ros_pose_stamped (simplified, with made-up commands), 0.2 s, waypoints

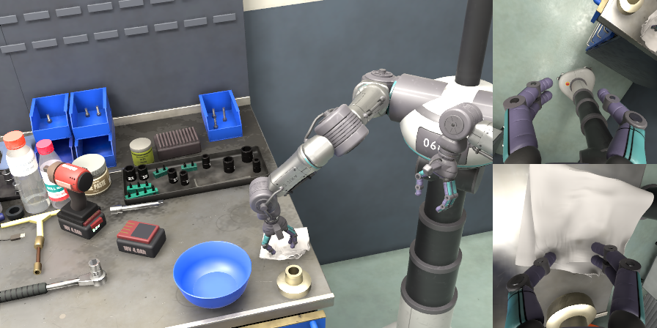R 330 -274 19, -18 14 -97, -75 62 23, 35, tips 0 -25 96, 8 22 97, -8 21 97. L 259 30 232, 23 -13 -97, -35 -94 5, 45, tips 0 29 96, 8 -27 97, -8 -28 97. Camera 1176 256 985, -66 -48 -58, -55 83 -7
right_pose: {position: {x: 0.3297, y: -0.2735, z: 0.0188}, orientation: {x: 0.422, y: -0.899, z: -0.103, w: 0.049}}
right_gripper: {position: 0.0353}
right_thumb: {thumb_x: 0.0000, thumb_y: -0.0250, thumb_z: 0.0960}
right_index: {index_x: 0.0076, index_y: 0.0217, index_z: 0.0969}
right_middle: {middle_x: -0.0076, middle_y: 0.0214, middle_z: 0.0968}
left_pose: {position: {x: 0.2591, y: 0.0301, z: 0.2323}, orientation: {x: 0.976, y: -0.173, z: 0.124, w: 0.046}}
left_gripper: {position: 0.0453}
left_thumb: {thumb_x: 0.0000, thumb_y: 0.0289, thumb_z: 0.0957}
left_index: {index_x: 0.0076, index_y: -0.0272, index_z: 0.0968}
left_middle: {middle_x: -0.0076, middle_y: -0.0282, middle_z: 0.0967}

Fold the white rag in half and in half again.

right_pose: {position: {x: 0.3258, y: -0.2713, z: 0.0148}, orientation: {x: 0.424, y: -0.902, z: -0.071, w: 0.034}}
right_gripper: {position: 0.0542}
right_thumb: {thumb_x: 0.0000, thumb_y: -0.0393, thumb_z: 0.0954}
right_index: {index_x: 0.0076, index_y: 0.0271, index_z: 0.0969}
right_middle: {middle_x: -0.0076, middle_y: 0.0259, middle_z: 0.0968}
left_pose: {position: {x: 0.2596, y: 0.0295, z: 0.2328}, orientation: {x: 0.975, y: -0.176, z: 0.126, w: 0.047}}
left_gripper: {position: 0.0454}
left_thumb: {thumb_x: 0.0000, thumb_y: 0.0291, thumb_z: 0.0966}
left_index: {index_x: 0.0076, index_y: -0.0275, index_z: 0.0968}
left_middle: {middle_x: -0.0076, middle_y: -0.0285, middle_z: 0.0967}
